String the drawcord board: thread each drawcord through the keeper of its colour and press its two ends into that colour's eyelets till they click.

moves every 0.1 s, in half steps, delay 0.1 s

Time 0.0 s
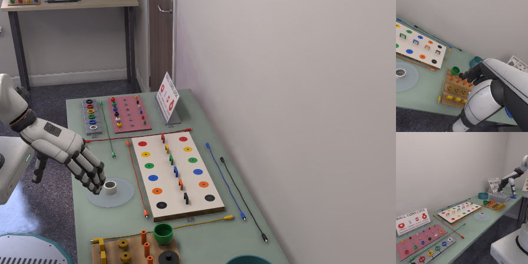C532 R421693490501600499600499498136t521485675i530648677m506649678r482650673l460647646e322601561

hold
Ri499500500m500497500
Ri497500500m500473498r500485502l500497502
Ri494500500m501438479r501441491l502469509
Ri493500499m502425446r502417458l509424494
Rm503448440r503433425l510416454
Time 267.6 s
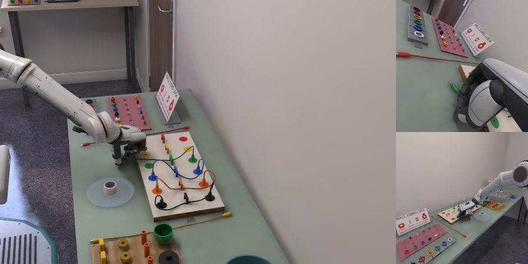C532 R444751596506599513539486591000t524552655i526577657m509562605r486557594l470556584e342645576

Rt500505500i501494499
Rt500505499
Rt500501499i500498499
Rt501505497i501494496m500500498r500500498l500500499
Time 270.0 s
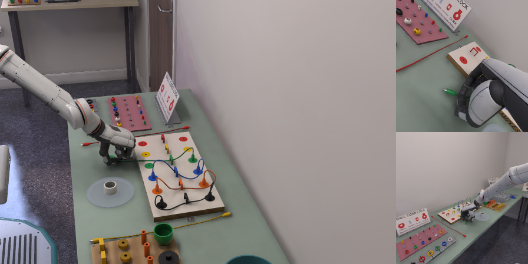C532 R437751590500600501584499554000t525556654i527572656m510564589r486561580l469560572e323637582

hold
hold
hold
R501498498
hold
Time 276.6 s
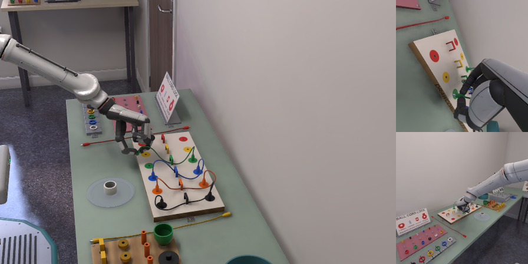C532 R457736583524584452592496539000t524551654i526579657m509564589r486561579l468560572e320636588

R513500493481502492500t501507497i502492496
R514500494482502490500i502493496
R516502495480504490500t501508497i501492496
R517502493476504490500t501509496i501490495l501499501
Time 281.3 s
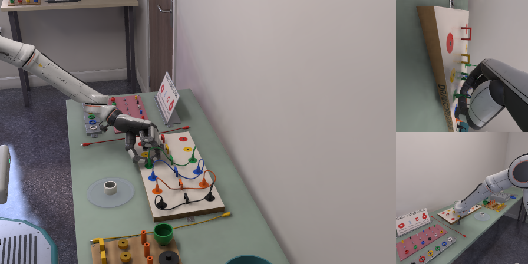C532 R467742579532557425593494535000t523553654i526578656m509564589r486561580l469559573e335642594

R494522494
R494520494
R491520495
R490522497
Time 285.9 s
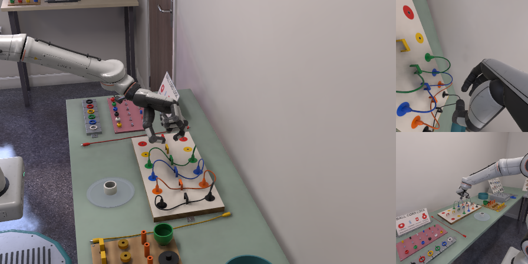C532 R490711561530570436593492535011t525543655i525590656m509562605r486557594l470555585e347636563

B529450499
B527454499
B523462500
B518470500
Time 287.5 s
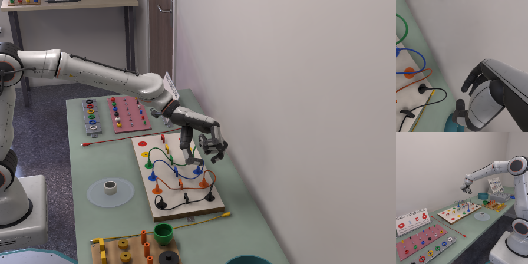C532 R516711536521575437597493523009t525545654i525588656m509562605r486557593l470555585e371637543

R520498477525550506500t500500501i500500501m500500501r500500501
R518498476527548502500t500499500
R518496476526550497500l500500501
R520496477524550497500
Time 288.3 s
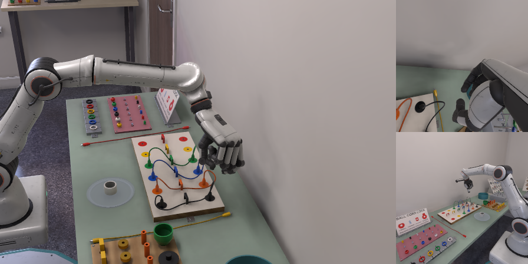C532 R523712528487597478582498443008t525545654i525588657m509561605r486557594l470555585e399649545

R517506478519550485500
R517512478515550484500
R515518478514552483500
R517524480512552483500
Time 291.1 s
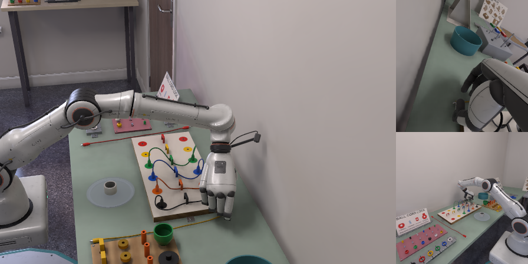C532 R533748524512599499489501401009t525545654i525588657m509561605r486557594l470555585e422671547

R497520503
R498514501
R499510502
hold
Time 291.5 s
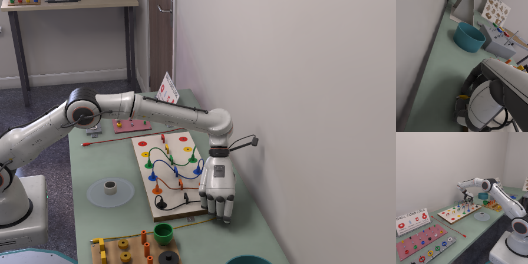C532 R533752525512599500491501400009t525545654i525588657m509561605r486557594l470555585e422672547

R498500499
hold
Ri500501500
Rt500503501i500497500
Rt500505500i501495500
Ri500495500
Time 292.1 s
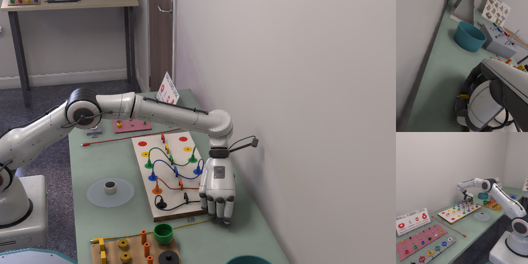C532 R533753525512599499490501400005t525548655i525586657m509561605r486557594l470555585e422672547

Rt499503500i500495500
Rt499502500i500495500
Rt500498500i500499500
Rt501503498i501496498m500500498r500500498l500501498
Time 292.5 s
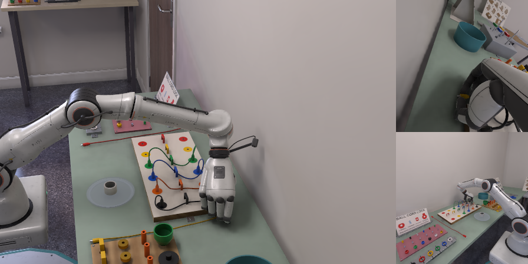C532 R533753525512599500490501400001t524549655i526582657m509561605r486557594l470555585e422672547

Rt501508497i501492496m500500495r500500496l501500496
Rt501511496i502490495r500500496l501501496
R499496496500498500500m500500495r500500496l501501496
R501496490499498502500t501509496i502491496m500500495r500500496l501501496
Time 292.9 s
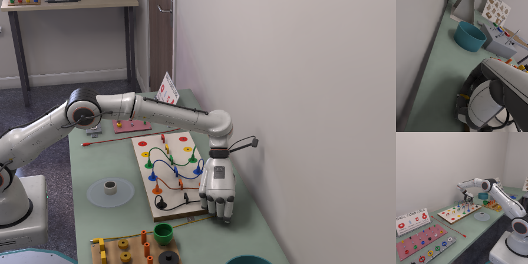C532 R533753525512599500491501400000t525552654i526579655m509561600r486557589l470556580e422671547

R505494478499498504500r500500496
R509494471501496504500m500500496r499501496l500501497
R511496464501494504500t500509496m500500496r499501496l500500497
R510498459501494504500m500500496r500501496l500501497
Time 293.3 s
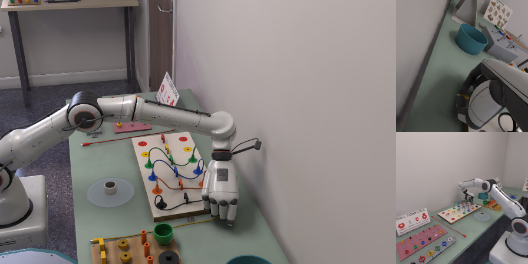C532 R534752520509600500493500400000t525552654i527579656m509562595r486558585l470557576e423673546

R510500461501494504500m500501496r500501496l500501497
R508500467499494502500
R507500477499494502500t501509496m500502498r499502498l500501498
R505498485
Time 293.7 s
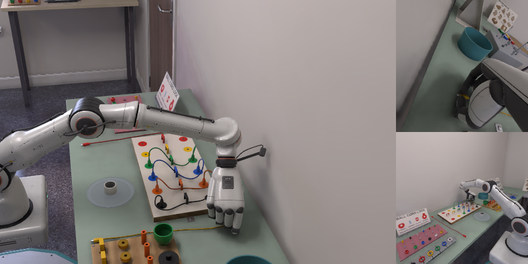C532 R537753513506600500498501400000t525552654i527579656m509563590r486558581l469558573e426676542

R500500492
Ri501490495r500502499
R498498501
hold
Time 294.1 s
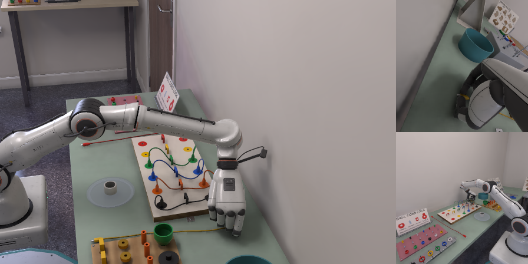C532 R537753511505600500499500400000t525552654i526579656m509564589r486561579l469559572e426677541

Rt500507497i501493497
Rt500502499i500498499
Rt500499500i500501500r500499500
Rt500499500
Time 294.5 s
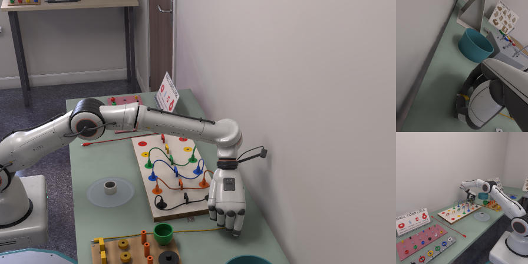C532 R537753511505600500499500400000t525551654i526580656m509564589r486561579l469559572e426677541

Rt500498500i500502500
Rt500498500i500502500
Rt500494500i499507500m500499502r500500502l500499502
Ri499507500m500499508r500499502l500499504
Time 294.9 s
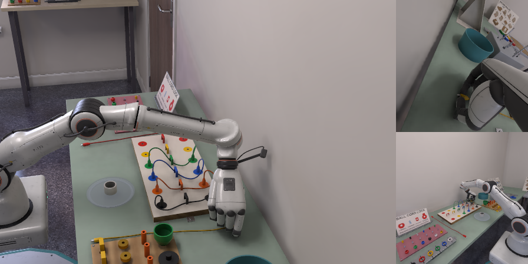C532 R537753511505600500499500400003t525549654i526582656m509564589r486560580l469559572e426677541

Rt500497500i499507500m500497510r500498508l500498504
Rm500499510r500498506l501498508
R498498499500498500500m500500507l501499505
R492498498500496500500i499501501m500500503r500500503l501500504
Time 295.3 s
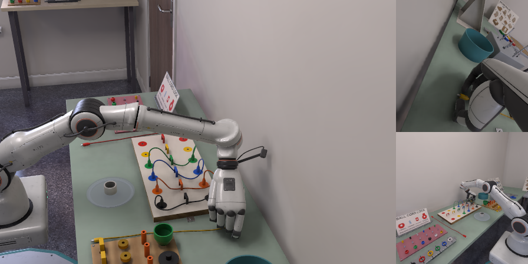C532 R537753511505600500500500400010t525545654i525590656m509561602r486558587l469556580e426677541

R487498496499496502500m499500503r500500503l501500502
R481496494499494502500r500500503l500500502
R476498495501490504500i500499501m500501502r500500503l500500502
R473498494501488504500r500500503l500500502
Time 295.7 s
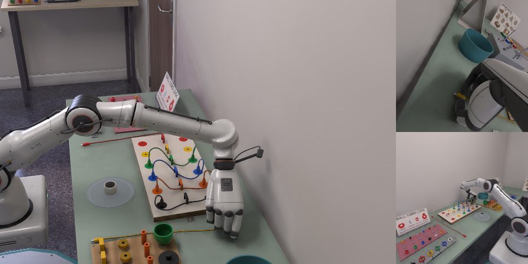C532 R534753510503600500505500400010t525545654i525590657m509561605r486558591l469556583e422672540

R473500494499490504500
R476502497499492504500i500499500r500499502l501499501
R482502497
R488500498501498502500
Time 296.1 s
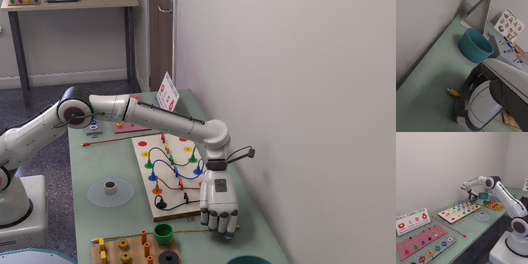C532 R529753509501600500511500401009t525545654i525588656m509562605r486557594l470555585e418666540

R496500499
hold
hold
Rt500502501i500498501
Rt499504501i500496501
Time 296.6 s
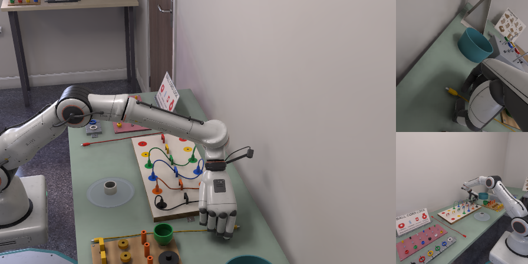C532 R528753509500600500512500401009t525545654i525588656m509562605r486557594l470555585e418666540

Rt499504500i500495500
Rt500504500i501495500
Rt500503500i500495500
Rt500503500i500495500
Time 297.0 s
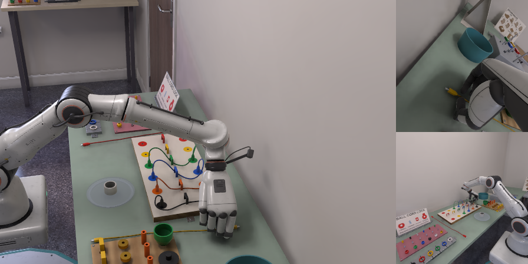C532 R528753509500600500512500401002t524549655i526583656m509562605r486557594l470555585e418666540

Rt500503500i500496501
Rt500504500i500496501
Rt500504500i500495501
Rt500504500i501495500
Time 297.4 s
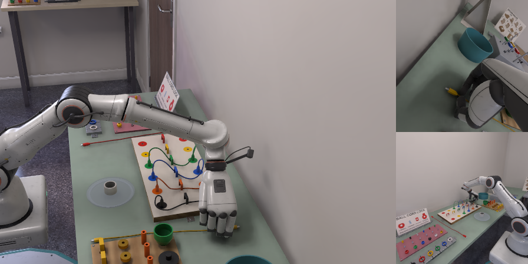C532 R528753509500600500512500401000t524554655i526577657m509562605r486557594l470555585e418666540

R498498501t500505499i501495499
R498488501t500505499i501495499
R495472503t500501499i500499499
R493444502t500505497i500495497m500500499r500501498l500500499
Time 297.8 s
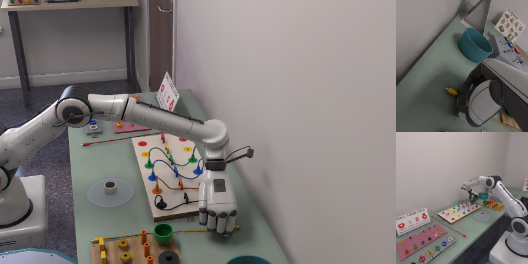C532 R528751509500600501512501401000t525556656i527575658m509562605r486557594l470555585e417665540

R487422502t501508495i501492495m500499495r500500496l501500496
R475404505500498500500t501511495i502490495r500500496
R469394507t501510495i502491495m500500495r499500496l501501496
R465388506499496502500m500500495r499500496l501501496
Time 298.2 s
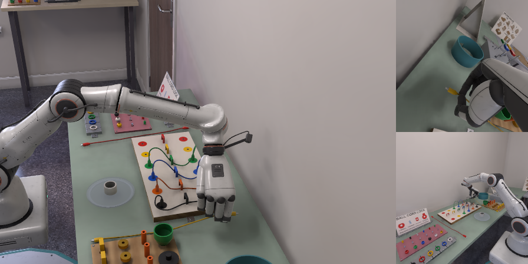C532 R524733510501600500513500401000t525557655i527574657m509561601r486557590l470555581e411658540

R461386505499496502500r500500496
R455388503m500500496r500501496l500501497
R449392501500498500500m500500496r500501496l500501497
R442396497499496502500m500500496r500501496l500501497
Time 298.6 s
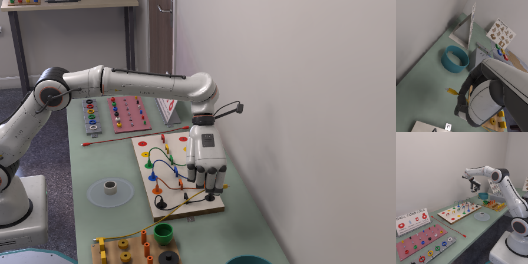C532 R516709511501600500515500401000t525557655i527574657m509561595r486557585l470557577e400650540

R435398493499496502500m500501496r500501497l500501497
R431402491499496502500m500501497r499501497
R430402491501496502500m500502498r499502498l500501498
R426402490m500502498l500501499
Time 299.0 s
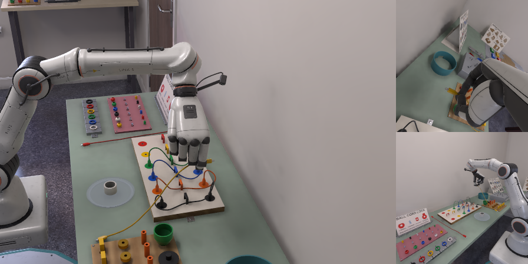C532 R502687510501600500518500402000t525557655i527574657m509563590r486558581l469558573e387642539

R424406487499498502500r500502499
R423412487499496502500r500502499
R417412483
R414418482501498502500
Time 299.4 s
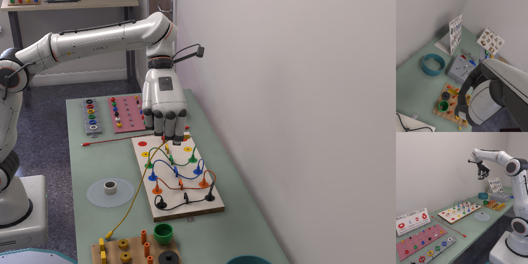C532 R485667507501600500521500402000t525557655i527574657m509564589r486561579l469559572e374637539

R410422481499496502500
R406424479499496502500
R408428480
R426444483
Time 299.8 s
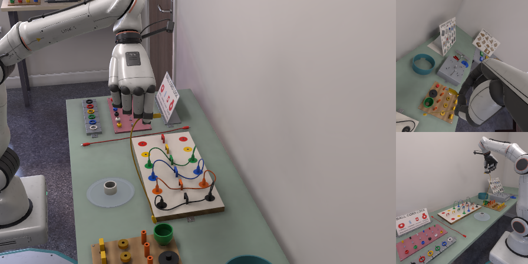C532 R465650503502600500523500403000t525557655i527574657m509564589r486561579l469559572e359635538

R447460488499498504500
R473480494
hold
hold
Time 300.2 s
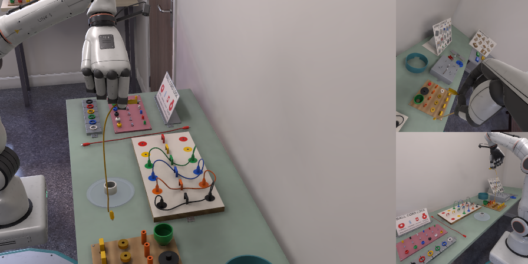C532 R455642501501600500524500403000t525557655i527574657m509564589r486561579l469559572e355634538

hold
hold
hold
hold
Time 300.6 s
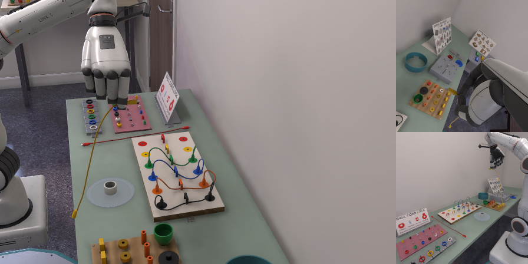C532 R456643501500600500524500403000t525557655i527574657m509564589r486561579l469559572e356634538

R500500500
hold
hold
hold
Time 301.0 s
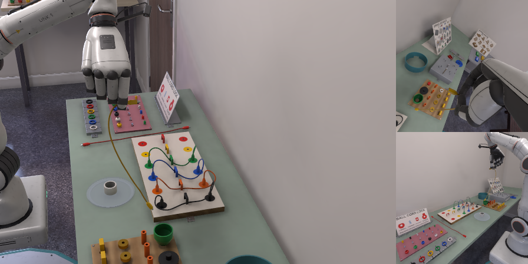C532 R456643501500600500524500403000t525557655i527574657m509564589r486561579l469559572e356634538

hold
hold
hold
hold
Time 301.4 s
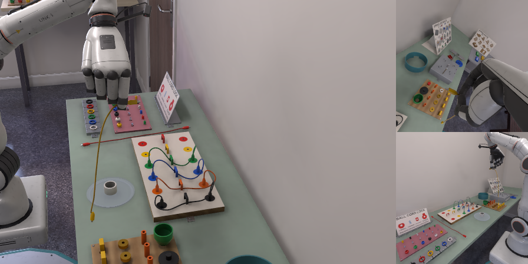C532 R456643501500600500524500403000t525557655i527574657m509564589r486561579l469559572e356634538

hold
hold
hold
hold
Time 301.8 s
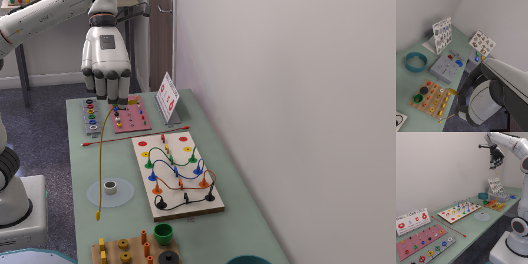C532 R456643501500600500524500403000t525557655i527574657m509564589r486561579l469559572e356634538

hold
hold
hold
hold
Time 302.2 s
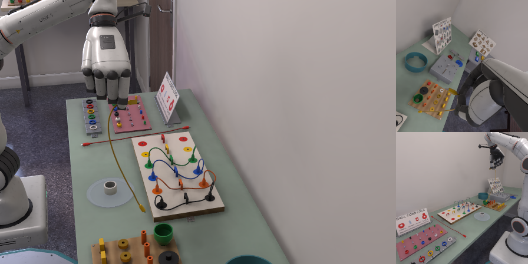C532 R456643501500600500524500403000t525557655i527574657m509564589r486561579l469559572e356634538

hold
hold
hold
hold
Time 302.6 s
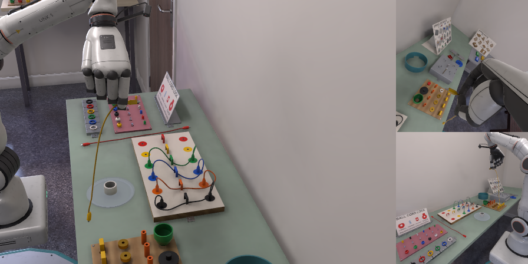C532 R456643501500600500524500403000t525557655i527574657m509564589r486561579l469559572e356634538

hold
hold
hold
hold
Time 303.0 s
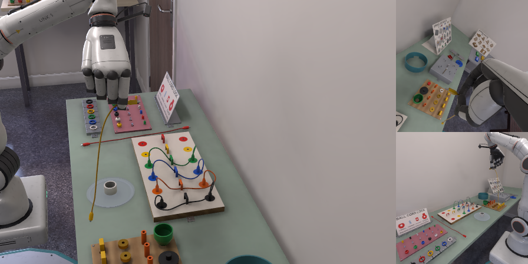C532 R456643501500600500524500403000t525557655i527574657m509564589r486561579l469559572e356634538

hold
hold
hold
hold
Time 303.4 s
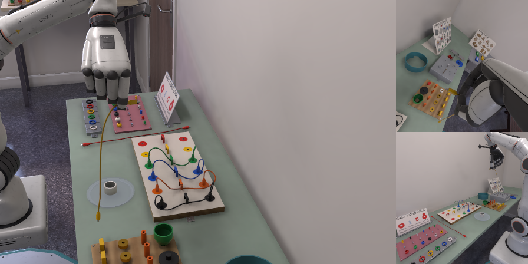C532 R456643501500600500524500403000t525557655i527574657m509564589r486561579l469559572e356634538

hold
hold
hold
hold
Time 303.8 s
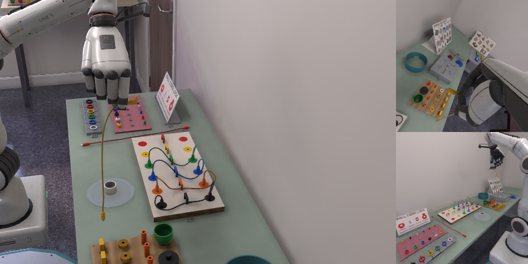C532 R456643501500600500524500403000t525557655i527574657m509564589r486561579l469559572e356634538

hold
hold
hold
hold
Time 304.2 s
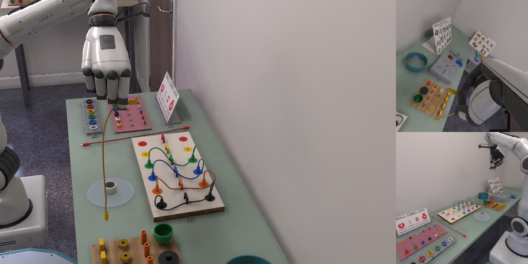C532 R456643501500600500524500403000t525557655i527574657m509564589r486561579l469559572e356634538

hold
hold
hold
hold
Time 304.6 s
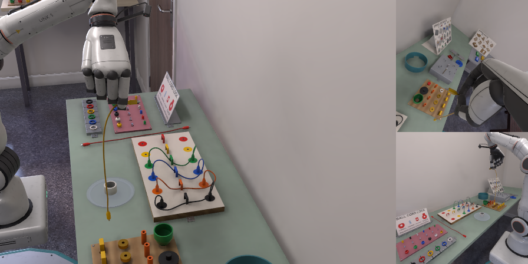C532 R456643501500600500524500403000t525557655i527574657m509564589r486561579l469559572e356634538

hold
hold
hold
hold
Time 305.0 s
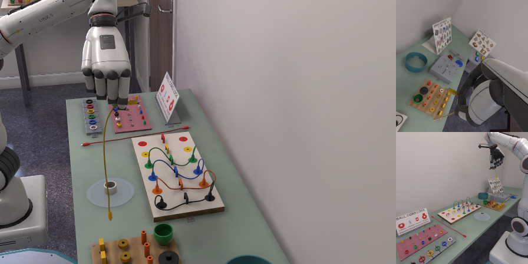C532 R456643501500600500524500403000t525557655i527574657m509564589r486561579l469559572e356634538

B499502500
B498510500
B495521500
B492533500
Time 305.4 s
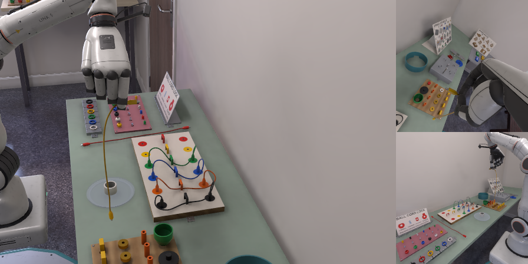C532 R455643503500600500524500403000t525557655i527574657m509564589r486561579l469559572e354634542

B489543500
B488551500
B486556499
B485560499
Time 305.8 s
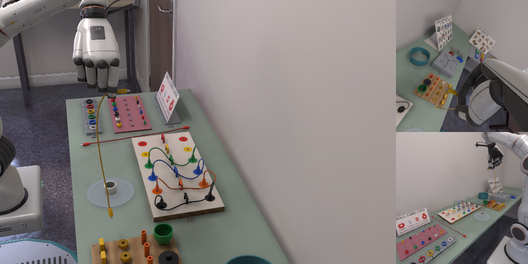C532 R446643518500600500524500403000t525557655i527574657m509564589r486561579l469559572e346634556

B485562500
B485561500
B486558500
B487553500
